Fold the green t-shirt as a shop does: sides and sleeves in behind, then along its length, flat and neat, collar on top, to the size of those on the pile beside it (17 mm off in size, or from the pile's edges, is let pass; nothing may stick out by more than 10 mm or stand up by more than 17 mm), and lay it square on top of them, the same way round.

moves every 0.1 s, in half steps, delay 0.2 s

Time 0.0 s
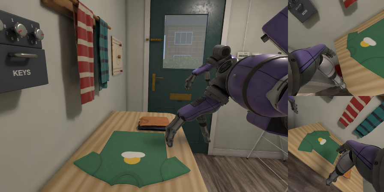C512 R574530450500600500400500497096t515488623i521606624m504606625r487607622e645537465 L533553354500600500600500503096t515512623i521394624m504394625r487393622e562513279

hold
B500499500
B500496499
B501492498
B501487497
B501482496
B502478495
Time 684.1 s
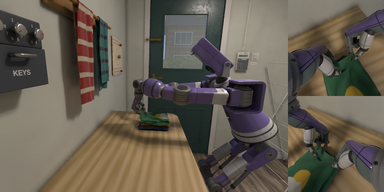C512 R499586529553574460416542467000t515537625i517551626m506545563r490543556e565551570 L499584510555582517583445490014t515473624i515432626m507457574r490459565e553540455

L504496499
L506496499
L504498497
L501500496
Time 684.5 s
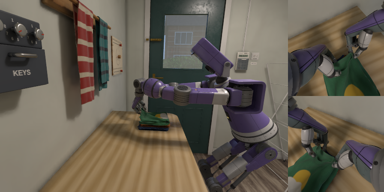C512 R499586529553574460416542467000t515537625i517551626m506545563r490543556e565551570 L500583510555582517583445490015t515474624i515433625m507457574r490459566e553540454

L500500492500502502500
L502500489502504502500
L502500487502504502500
L501502485502504500500
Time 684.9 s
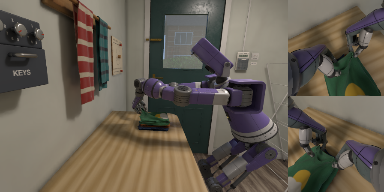C512 R499586529553574460416542467000t515537625i517551626m506545563r490543556e565551570 L501583509555582516584446490015t515474624i515433625m507457574r490459566e553540452

L503502485500504500500
L503500485500504502500
L501500485502504502500
L501502485502504502500
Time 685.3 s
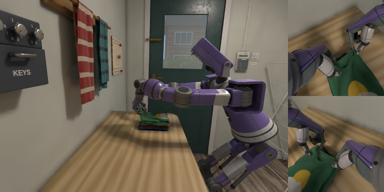C512 R499586529553574460416542467000t515537625i517551626m506545563r490543556e565551570 L501583506555582515584447487015t515474624i515433625m507457574r490459566e553541448

R498500500 L501502485502504502500
L503500485502504502500
L503500485502504500500
L503500485502504500500
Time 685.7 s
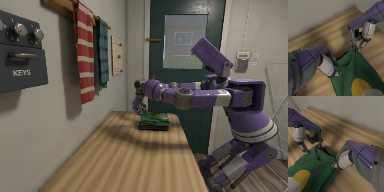C512 R498586529553574460416543467000t515537625i517551626m506545563r490543556e565551570 L501584503554583515584448483015t515474624i515433625m507457574r490459566e553542444

L503502485500504502500
L503502483500504502500
L503502485502504500500
L501502485502504500500
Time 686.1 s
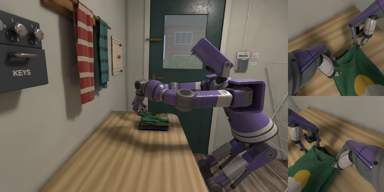C512 R498586529553574460416542467000t515537625i517551626m506545563r490543556e565551570 L502584500554583514584449480015t515474624i515433625m507457574r490459566e553543440

L502502489e503496485
L502500491500502502500
L502500491
hold
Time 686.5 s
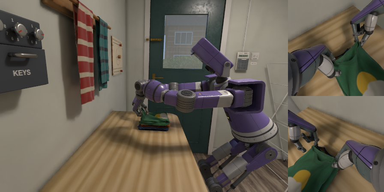C512 R498586529553574460416542467000t515537625i517551626m506545563r490543556e565551570 L503584497554583514583450478015t515474624i515433625m507457574r490459566e554543437

hold
L500500500
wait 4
L498502500t500495500i500504500
L496504503
L494506503t500495500
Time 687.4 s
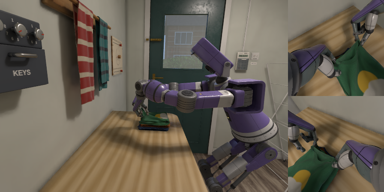C512 R498586529553574460416543467000t515537625i517551626m506545563r490543556e565551570 L503584496554583514584450478015t515474624i515433625m507457574r490459566e554543435

L494508503t500496500i500504500
L494506503t500496500i500504500
L494506503t500496500
L494504503t500496500i501504500
